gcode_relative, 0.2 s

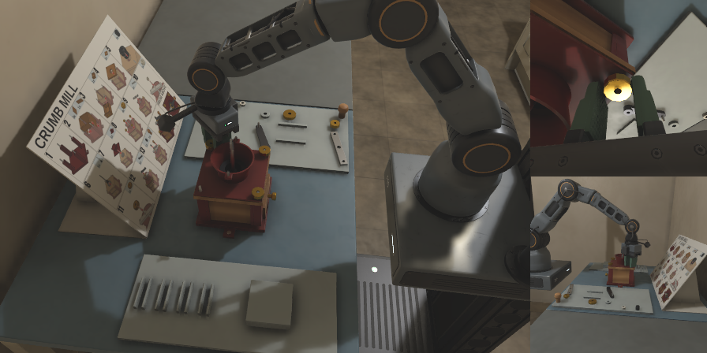R 569 -22 123, 0 0 -100, 71 -70 0, 28. Base. Camera 398 614 782, 7 -64 -77, -99 -12 2

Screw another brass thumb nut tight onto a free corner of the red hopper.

G91 G1 X10.4 Y1.1 Z0.2 A0.0 B0.0 C0.0 S28.2
